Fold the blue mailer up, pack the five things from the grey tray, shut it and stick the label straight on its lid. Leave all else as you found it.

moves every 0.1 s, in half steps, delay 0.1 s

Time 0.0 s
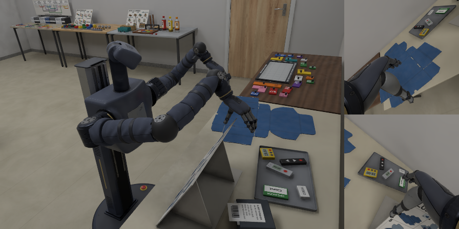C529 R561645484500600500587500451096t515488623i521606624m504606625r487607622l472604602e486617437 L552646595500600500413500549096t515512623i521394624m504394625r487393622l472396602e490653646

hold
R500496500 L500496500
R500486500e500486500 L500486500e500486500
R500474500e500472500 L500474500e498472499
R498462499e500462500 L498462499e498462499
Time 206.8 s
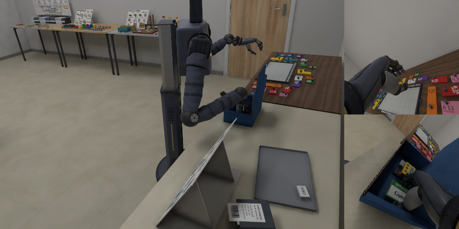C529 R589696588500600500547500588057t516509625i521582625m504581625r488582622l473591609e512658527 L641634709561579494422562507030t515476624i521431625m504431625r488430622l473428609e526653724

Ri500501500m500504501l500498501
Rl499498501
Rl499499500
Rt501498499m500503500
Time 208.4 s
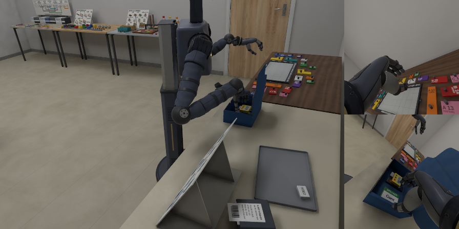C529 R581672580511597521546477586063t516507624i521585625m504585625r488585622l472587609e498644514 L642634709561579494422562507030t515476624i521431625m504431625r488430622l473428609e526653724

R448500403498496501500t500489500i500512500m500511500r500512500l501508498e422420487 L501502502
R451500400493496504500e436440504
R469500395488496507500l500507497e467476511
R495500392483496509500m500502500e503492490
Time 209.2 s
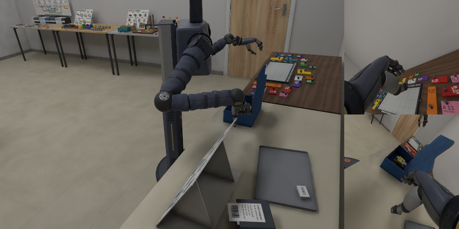C529 R574671537505600508545491589084t515497624i521596625m504596625r488597622l473596607e486625505 L641634709561579494422562507030t515476624i521431625m504431625r488430622l473428609e526653724

R552506438498574493500
R544506451502580488500
R539506455505582485500
R536506457505582485500
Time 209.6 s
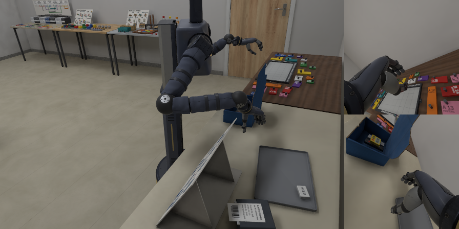C529 R586672522510600502582491556084t515497624i521596625m504596625r488597622l473595607e485630509 L641634709561579494422562507030t515476624i521431625m504431625r488430622l473428609e526653724

R537508455507582485500
R536508450506582487500e521588590
R537508438505582491500e548596592
R537508425506582493500
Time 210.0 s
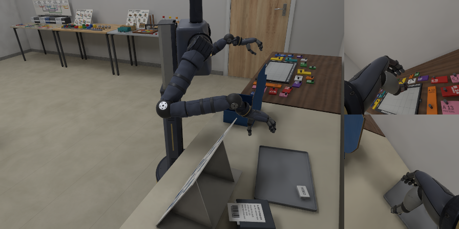C529 R595674512520598498598480498084t515497624i521596625m504596625r488597622l473595607e485645525 L641634709561579494422562507030t515476624i521431625m504431625r488430622l473428609e526653724

R535510410508578500500
R533510397509572505500
R531510390508568507500
R527510389507566506500
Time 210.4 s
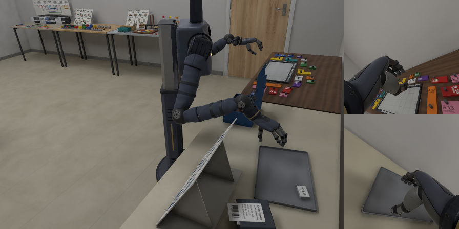C529 R603676489516598493577483439084t515497624i521596625m504596625r488597622l473595607e510662535 L641634709561579494422562507030t515476624i521431625m504431625r488430622l473428609e526653724

R527508389507566506500
R529508390508566507500 L500500500
R531508390508566507500
R531510390508566507500
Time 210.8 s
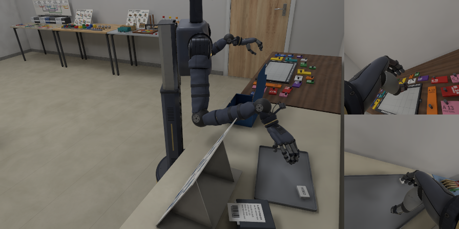C529 R609678465508599494539491408084t515497624i521597625m504596625r488597622l473595607e536661530 L641634709561579494422562507030t515476624i521431625m504431625r488430622l473428609e526653724

R528510392508564509500
R527508397508560509500
R520506418505548506500
R515504444503534503500
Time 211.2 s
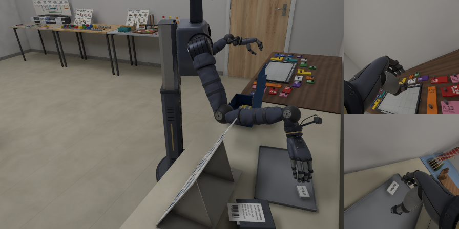C529 R615679442501600499495499400084t515497624i521597625m504596625r488597622l473595607e559648520 L642634709561579494422562507030t515476624i521431625m504431625r488430622l473428609e526653724

R506504473501518502500
hold
R500502500
hold
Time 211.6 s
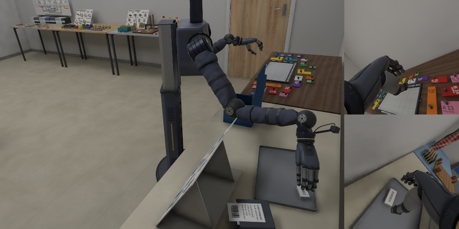C529 R616680437500600500483500401084t515497624i521597625m504596625r488597622l473595607e563644518 L641634709561579494422562507030t515476624i521431625m504431625r488430622l473428609e526653724

R502504501
R502526501
R501550502
R501564502
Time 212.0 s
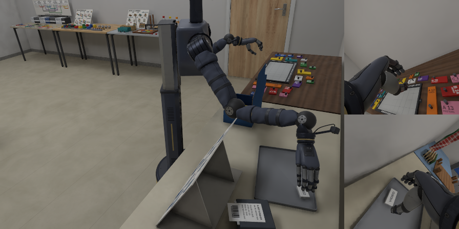C529 R617684437500600500483500401084t515497624i521597625m504596625r488597622l473595607e563645518 L641634709561579494422562507030t515476624i521431625m504431625r488430622l473428609e526653724

R502564501
R502548501
R500532500
R500516500
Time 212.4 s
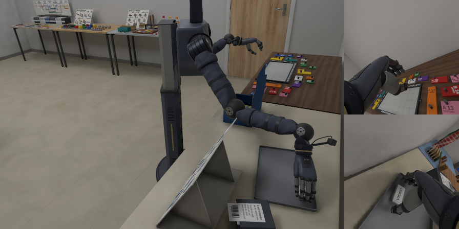C529 R617696437500600500483500401084t515497624i521597625m504596625r488597622l473595607e563645519 L642634709561579494422562507030t515476624i521431625m504431625r488430622l473428609e526653724

hold
hold
Rt500505500i500496500m500497500r500497500l500496502
Rt500506500i500495500m500495500r500495500l500494502
Rt500506500i500495500r500495500
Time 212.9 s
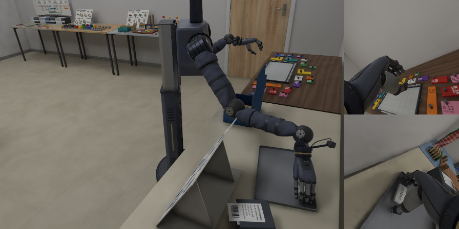C529 R617697437500600500483500401083t515498624i521596625m504596625r488597622l473594608e563645519 L642634709561579494422562507030t515476624i521431625m504431625r488430622l473428609e526653724

Rt499506500i500495500m500495500r500495500l500494501
Rt499506500i500495500m500495500r500495500l500495500
Rt500506500i500495500m500495500r500495500l500495500
Rt500505500i500495500m500495500r500495500l500496500
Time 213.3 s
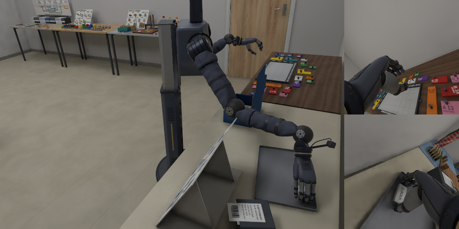C529 R617697437500600500483500401067t515507624i521588625m504590625r488589622l473584609e563645519 L641634709561579494422562507030t515476624i521431625m504431625r488430622l473428609e526653724

Rt500505500i500495500m500495500r500495500l500496500
Rt500505500i500495500m500495500r500495500l500496500
Ri500495500m500495500r500495500l500496500
Rt500499500i499500500m500495500r500495500l500496500
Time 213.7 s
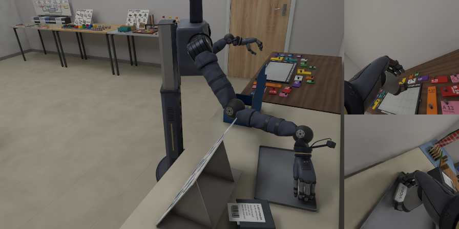C529 R617697437500600500483500401058t515511624i521583625m504584625r488583622l473579609e563645519 L641634709561579494422562507030t515476624i521431625m504431625r488430622l473428609e526653724

Rt500503500i500499500m499500500l500502500
Rt501512499i500495500m500499500
Rt501521498i500490500m500497500
Rt501523497i500488499m500495499
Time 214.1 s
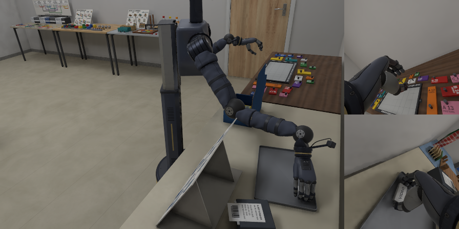C529 R617697437500600500483500401057t515511624i521583625m504583625r488579622l473580609e563645519 L641634709561579494422562507030t515476624i521431625m504431625r488430622l473428609e526653724

Rt501522497i499486499m500493499r500498500l500499500
Rm500492499r500497500l500498500
hold
Ri500486498
R499496502
R497464516
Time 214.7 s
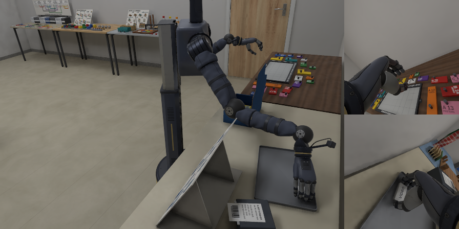C529 R617697437500600500483500401055t515513624i521582626m504583625r488577622l473579609e563645519 L641634709561579494422562507030t515476624i521431625m504431625r488430622l473428609e526653724

R494430534500498500500
R488428561497484497500e454544528
R480448586495466496500e423560540
R474470601493448496500
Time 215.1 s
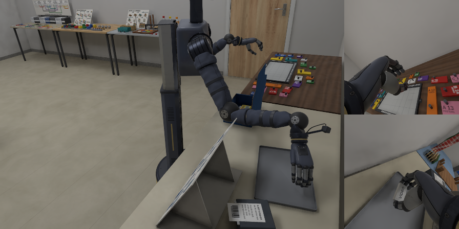C529 R615684447501600498492498400055t515513624i521582625m504583625r488577622l473578609e558651523 L642634709561579494422562507030t515476624i521431625m504431625r488430622l473428609e526654724

R469480603493438494500
R468484605492432493500
R468486605492430493500
R468486605492430493500e374506523
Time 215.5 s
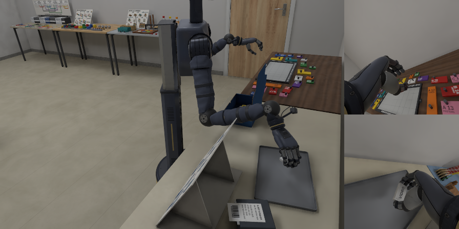C529 R608680472508599492543489410055t515513624i521582625m504583625r488577622l473578609e528664535 L642634709561579494422562507030t515476624i521431625m504431625r488430622l473428609e526654724

R468486605492430493500e375492513
R468486605490430493500e379480506
R469486603492430493500e384468497
R470486600493428496500t500522496e391450480
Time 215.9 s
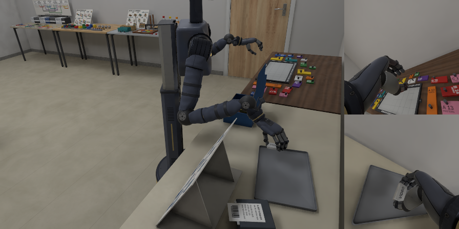C529 R602676495517598491581481445055t515513624i521582625m504583625r488577622l473578609e502660537 L641634709561579494422562507030t515476624i521431625m504431625r488430622l473428609e526654724

R467486595493424496500e399434461
R466488579494422500500
R466490565494422505500
R466492552495422509500
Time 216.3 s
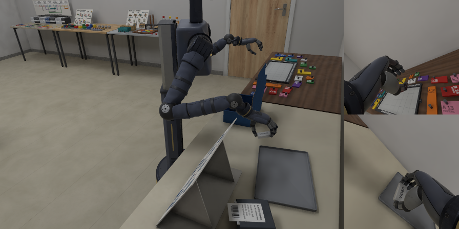C529 R595674511520598495597479491055t514513624i521582625m504583625r488577622l473578609e486649529 L641634709561579494422562507030t515476624i521431625m504431625r488430622l473428609e526654724

R466494544497422511500e487406411
R467492540496422513500e509422421
R468492538496422513500e525436432
R465492540496422513500t502522497
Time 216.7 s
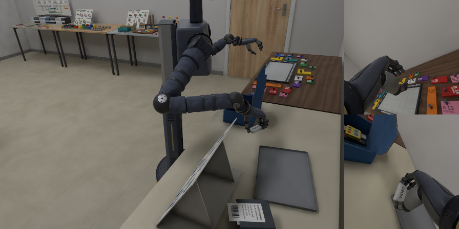C529 R587673521512599501587489548055t514513624i521582625m504583625r488577622l473578609e482629510 L641634709561579494422562507030t515476624i521431625m504431625r488430622l473428609e526654724

R460492544497422511500
R449494558502430507500
R439494570508442502500e498500501
R437496579516466496500e465530542
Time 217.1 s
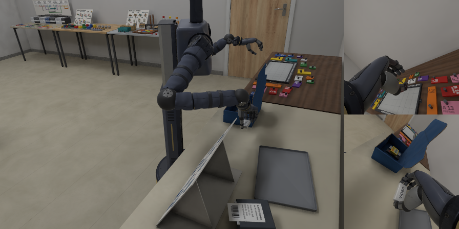C529 R576671534505600505546493588055t514513624i521582625m504583625r488577622l473578609e487621502 L642634709561579494422562507030t515476624i521431625m504431625r488430622l473428609e526653724

R441500587523490492500e439550578
R464502593521504492500e449558585
R496502597517506493500e480552561
R528500596512506495500e517546526
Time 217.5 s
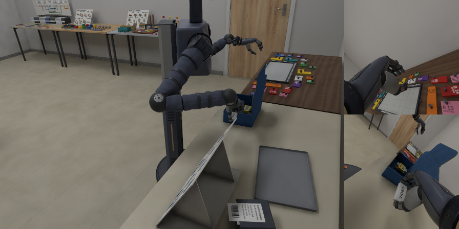C529 R568671552510598518543479588055t514513624i521582625m504583625r488577622l473578609e478629515 L641634709561579494422562507030t515476624i521431625m504431625r488430622l473428609e526654724

R547502593509504497500e546550506
R556502592504504499500t503522497i499487499r500501500e568560502
R556502592497504503500e587570509
R555508589483502509500e617586527
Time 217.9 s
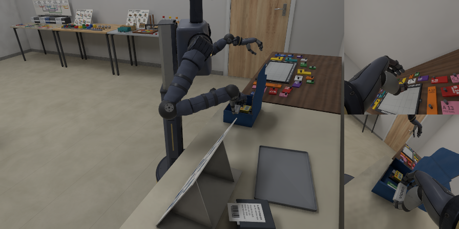C529 R579672576511597521546476585055t515513625i521583625m504583625r488577622l473578609e492645519 L641634709561579494422562507030t515476624i521431625m504431625r488430622l473428609e526653724

R554514585468500517500e651594547
R546536562468500516500
R528572533479500508500
R507580512490500505500
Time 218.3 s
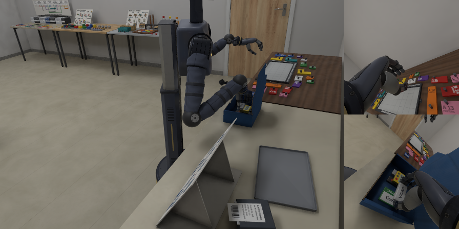C529 R588679588501600502547498588055t516513625i521583626m504583625r488577622l473578609e514659526 L642635709561579494421561507030t515476624i521431625m504431625r488430622l473428609e526654724

R498558501
R499542498t500522496r500499500
R501538498t500521497
R500528500t500510499i500493500m500496500r501500500
